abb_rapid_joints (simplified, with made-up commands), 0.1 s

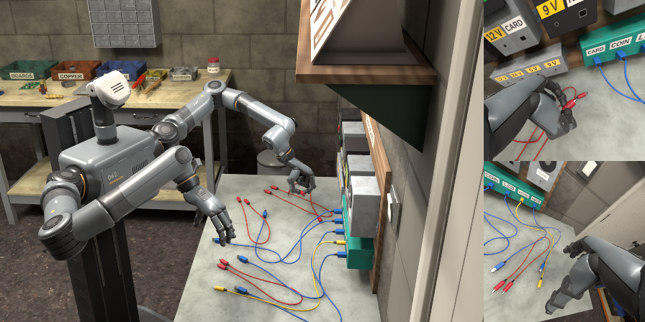R joints 79 58 -48 113 -113 95 -115, 503 -50 201, 0 0 -100, 100 0 0, 96, tips 17 -13 122, 29 106 123, 6 107 125, -18 107 121. L joints 67 109 -74 106 -97 56 -107, 527 419 92, 8 -25 -97, -67 -73 13, 0, tips 26 -33 107, 25 -56 109, 6 -44 64, -13 -41 57. Torso joints 566. Base. Camera 1256 -958 1002, -52 73 -45, 82 57 -3
T_ROB_R: MoveAbsJ [79.4,58.3,-48.2,112.5,-113.1,95.2,-114.5], v10, fine, tool0;
T_ROB_R: g_MoveTo 96.0;
T_ROB_R: Set_thumb [16.8,-12.7,121.9];
T_ROB_R: Set_index [29.1,106.0,123.5];
T_ROB_R: Set_middle [5.6,107.0,124.6];
T_ROB_R: Set_ring [-18.0,106.8,121.1];
T_ROB_L: MoveAbsJ [67.0,109.2,-73.6,105.9,-97.3,56.1,-107.0], v10, fine, tool0;
T_ROB_L: g_MoveTo 0.0;
T_ROB_L: Set_thumb [26.5,-33.3,106.9];
T_ROB_L: Set_index [24.7,-55.9,109.2];
T_ROB_L: Set_middle [5.6,-43.7,63.7];
T_ROB_L: Set_ring [-13.4,-41.4,57.2];
Set_torso [565.6];
Set_base [0.0,0.0,0.0];

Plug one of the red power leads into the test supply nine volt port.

T_ROB_R: MoveAbsJ [79.3,58.4,-48.2,112.5,-113.1,95.2,-114.6], v10, fine, tool0;
T_ROB_L: MoveAbsJ [68.0,116.8,-72.0,103.2,-82.5,58.9,-118.8], v400, fine, tool0;
T_ROB_L: Set_thumb [27.5,-51.4,98.1];
T_ROB_L: Set_index [23.7,-38.8,96.8];
T_ROB_L: Set_middle [5.6,-43.7,63.6];
T_ROB_L: Set_ring [-13.3,-41.6,57.7];
